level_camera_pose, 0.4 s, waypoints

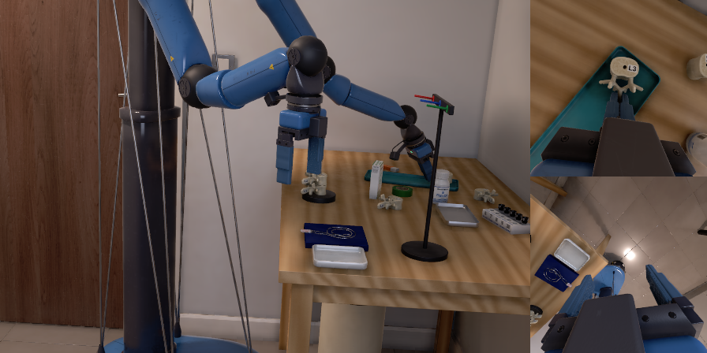R 84 335 1254, 0 100 0, -59 0 -80, 94. L 563 551 2096, 48 87 12, 24 1 -97, 6. Base. Camera 584, 1 27 96, 100 -5 0
R521584564500600500441500420094 L641638774548587512524501403006 B500500500

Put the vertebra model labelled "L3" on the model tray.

L641640774548587512524501403023 B500500499
